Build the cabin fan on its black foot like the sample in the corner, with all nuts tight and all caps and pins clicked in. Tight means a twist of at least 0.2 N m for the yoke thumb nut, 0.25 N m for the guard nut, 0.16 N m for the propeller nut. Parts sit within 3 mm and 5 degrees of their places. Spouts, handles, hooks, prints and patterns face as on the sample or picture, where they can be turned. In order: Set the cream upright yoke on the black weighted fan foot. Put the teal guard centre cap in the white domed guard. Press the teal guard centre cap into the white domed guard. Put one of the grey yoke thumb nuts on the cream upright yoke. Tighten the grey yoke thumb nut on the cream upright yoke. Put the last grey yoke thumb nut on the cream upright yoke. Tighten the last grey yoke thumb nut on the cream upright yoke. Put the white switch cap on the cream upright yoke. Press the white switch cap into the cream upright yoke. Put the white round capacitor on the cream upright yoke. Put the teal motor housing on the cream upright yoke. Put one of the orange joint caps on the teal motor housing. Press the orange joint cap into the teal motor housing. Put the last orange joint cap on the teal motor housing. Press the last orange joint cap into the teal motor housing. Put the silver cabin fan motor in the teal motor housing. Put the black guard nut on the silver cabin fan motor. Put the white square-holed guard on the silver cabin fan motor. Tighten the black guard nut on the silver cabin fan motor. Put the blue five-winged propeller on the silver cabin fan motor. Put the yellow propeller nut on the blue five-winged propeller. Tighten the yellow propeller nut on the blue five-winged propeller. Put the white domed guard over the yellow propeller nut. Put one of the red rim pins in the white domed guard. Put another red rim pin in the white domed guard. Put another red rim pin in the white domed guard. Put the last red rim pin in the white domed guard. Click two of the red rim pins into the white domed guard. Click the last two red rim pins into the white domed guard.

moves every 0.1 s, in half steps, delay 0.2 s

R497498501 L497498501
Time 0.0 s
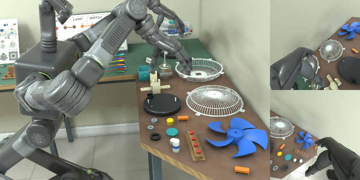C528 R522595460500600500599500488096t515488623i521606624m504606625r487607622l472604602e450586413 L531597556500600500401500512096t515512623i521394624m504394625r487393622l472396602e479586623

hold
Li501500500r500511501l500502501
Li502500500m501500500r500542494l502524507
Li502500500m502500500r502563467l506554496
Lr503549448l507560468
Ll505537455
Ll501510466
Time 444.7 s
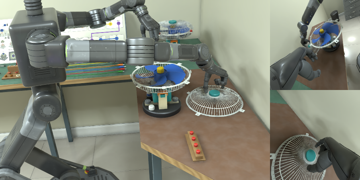C528 R580654531500600500593500536046t515505624i515588625m506544574r490540566l478539560e498584474 L511615585500600500441500580037t515479624i524428625m506427625r490460566l479461560e440595648

R497508501t500505500i500494500
R497508501t500504500i500495500
R497510501t500504500i500495500
R498510499500498500500t500503500i500495500
R498510499t500504500i500495500
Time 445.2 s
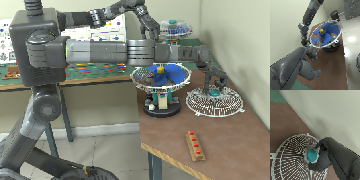C528 R580657531500600500593500536035t515512624i515580625m506544574r490540566l478539560e498585475 L511615585500600500441500580037t515479624i524428625m506427625r490460566l479461560e440595648

R496508498t500504500i500501500
R496506498t500504500i500501500
R496498498t500501500i500498500
Rt501504500i501493500m500500499r500500499l501500499
Rt501508499i501488499m500500497r500500497l501500497
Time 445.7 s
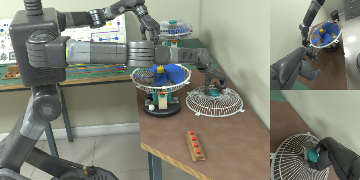C528 R580659531500600500593500537029t515516624i515577625m506544574r490540566l478539560e498586476 L511615585500600500441500580037t515479624i524428625m506427625r490460566l479461560e440595648

Rt501511498i501488498
Rt500513498i501488498m500500497r500500497l501500497
R496498498m500500497r500500497
R496498498m500500497l500500498
Rm500500497r500500497l500500498
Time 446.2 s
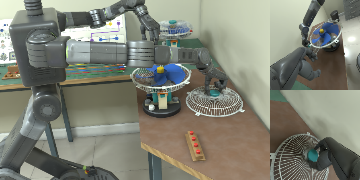C528 R580658531500600500593500537027t515517624i515575625m506544571r490540562l479539556e498586476 L511615585500600500441500580037t515479624i524428625m506427625r490460566l479461560e440595648

hold
Rm500500497r500501497l500501498
hold
Rm500500497r500501498l500501498
hold
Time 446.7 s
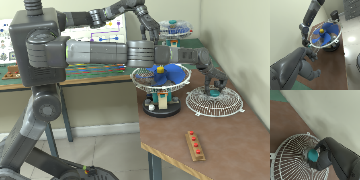C528 R580658531500600500593500537027t515517624i515575625m506544566r490541558l479540553e498586475 L511615585500600500441500580037t515479624i524428625m506427625r490460566l479461560e440595648

R497498496
R497494488m500501499r499501499l500501499
R498488472
R502482445
R504478422i501488498r500501499
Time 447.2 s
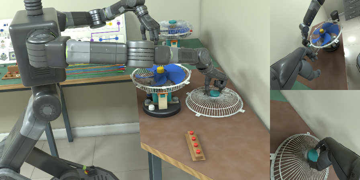C528 R580658529500600500593500537028t515517624i515575625m506545563r490542556l478542551e498585473 L511615585500600500441500580037t515479624i524428625m506427625r490460566l479461560e440595648

R502478402
R501478394
R504476389
R504472393
R502462406
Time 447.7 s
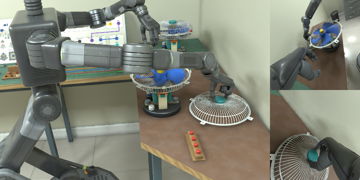C528 R580653504500600500593500537028t515517624i515575625m506545563r490543556l478542551e495582454 L511615585500600500441500580037t515479624i524428625m506427625r490460566l479461560e440595648

R500450420
R498428453
R498408481
R498390499
R497386501500500500500e496448498
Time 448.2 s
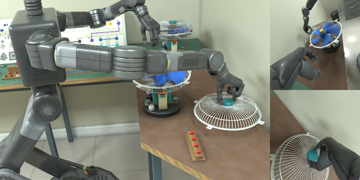C528 R581639487500600500593500537028t515517624i515575625m506545563r490543556l478542551e490577442 L511615585500600500441500580037t515479624i524428625m506427625r490460566l479461560e440595648

R496392503
R494406504
R481426513
R463440522
R435454538
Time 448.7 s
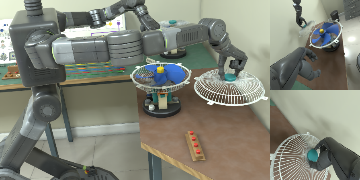C528 R579614488500600500593500537028t515517624i515575625m506545563r490543556l478542551e488566441 L511615585500600500441500580037t515479624i524428625m506427625r490460566l479461560e440595648

R416462551500502500500
R405472557
R402480558
R401486559
R403488560e489476495
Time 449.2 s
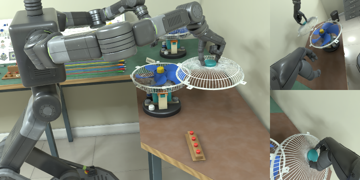C528 R559606501500600500593500536028t514517624i515575625m506545563r490543556l478542551e482559434 L511615585500600500441500580037t515479624i524428625m506427625r490460566l479461560e440595648

R403494560
R400498561
R401504559500502500500
R405508557
R412518551
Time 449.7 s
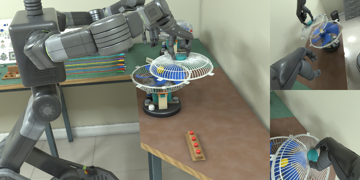C528 R534605517501600500594499535028t514517624i515575625m506545563r490543556l478542551e481554434 L511615585500600500441500580037t515479624i524428625m506427625r490460566l479461560e440595648

R429526542
R457530526e510496520
R480526510
R493514501
hold
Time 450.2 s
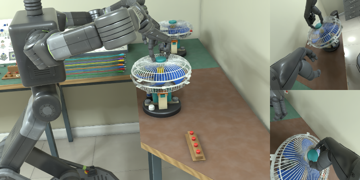C528 R520611526501600500594499535028t514517624i515575625m506545563r490543556l478542551e484553439 L511615585500600500441500580037t515479624i524428625m506427625r490460566l479461560e440595648

hold
hold
hold
hold
hold
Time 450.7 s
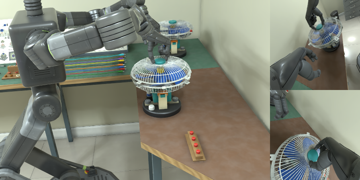C528 R519613526500600500594500535028t514517624i515575625m506545563r490543556l478542551e484553439 L511615585500600500441500580037t515479624i524428625m506427625r490460566l479461560e440595648

R498498499
R498498499500502500500
R500498500
R499500502502502501500
R499500502502502501500
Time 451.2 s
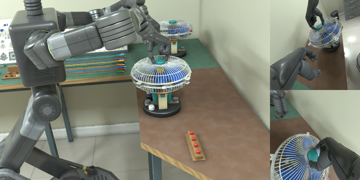C528 R520613526500600500594500534028t514517624i515575625m506545563r490543556l478542551e484553440 L511615585500600500441500580037t515479624i524428625m506427625r490460566l479461560e440595648

hold
R498500499500502500500
hold
R498504499
R497506501
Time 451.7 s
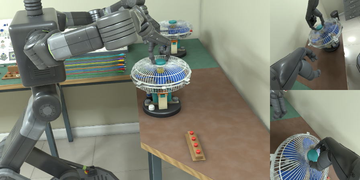C528 R520614527500600501595500532028t514517624i515575625m506545563r490543556l478542551e484554440 L511615585500600500441500580037t515479624i524428625m506427625r490460566l479461560e440595648

R497508501
R498506499
R498502499
hold
hold
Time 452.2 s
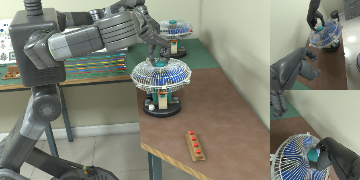C528 R520616527500600501595500532028t514517624i515574625m506545563r490543556l478542551e485555440 L511615585500600500441500580037t515479624i524428625m506427625r490460566l479461560e440595648

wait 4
R497498501501500503500
hold
R496500498
R496500498
hold
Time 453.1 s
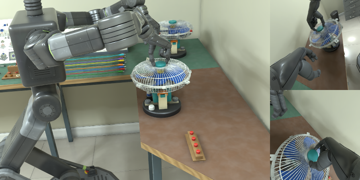C528 R520616527498600501595501532028t514517624i515574625m506545563r490543556l478542551e485555440 L511615585500600500441500580037t515479624i524428625m506427625r490460566l479461560e440595648

hold
Rt501506499i501494499 L503494488500502500500t500501500i500498500m500498500
Rt500499500i500499500 L512492475
Ri500501500 L525486452500506500500
Rt500499500i500502500 L534482432500510500500
R498492499t500498500i500502500 L542480416500512500500
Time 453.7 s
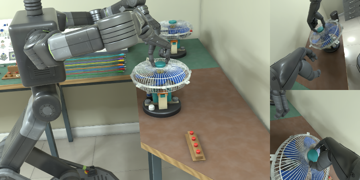C528 R520616527498600501595501532030t514515624i515575625m506545563r490543556l478542551e485555440 L513614582500600500442500581039t515480624i524426625m506426625r490460566l479461560e445594644

R499484497t500497500i500503500 L549480406501512498500
R500476496t500495500i500506500m500499504r500500503l500499503 L551484402501512498500
R501476489t500497500m500498507r500499503 L549492406501512498500
R502480487m500498507r500498507l501498506 L541508422500510500500
R502488487t501500500m500500506r500500504l500499504 L530522441498508499500
